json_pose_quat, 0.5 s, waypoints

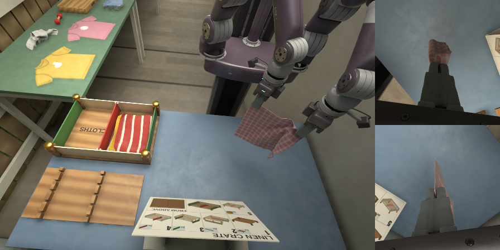R 344 -1 1156, -1 -1 -100, -82 57 0, 2. L 440 148 1155, 0 0 -100, 83 -56 0, 2. Base. Camera 808 -234 1644, -56 -2 -83, -14 99 6
{"right": {"position": [0.344, -0.001, 1.156], "rotation": [0.005, 0.465, -0.885, 0.001], "gripper": 0.002}, "left": {"position": [0.440, 0.148, 1.155], "rotation": [0.001, -0.884, -0.467, 0.001], "gripper": 0.002}, "base": [0.000, 0.000, 0.000]}

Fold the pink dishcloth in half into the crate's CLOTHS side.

{"right": {"position": [0.349, 0.033, 1.159], "rotation": [0.004, 0.425, -0.905, 0.002], "gripper": 0.000}, "left": {"position": [0.464, 0.182, 1.157], "rotation": [-0.003, -0.904, -0.428, 0.000], "gripper": 0.000}, "base": [0.000, -0.001, -0.001]}
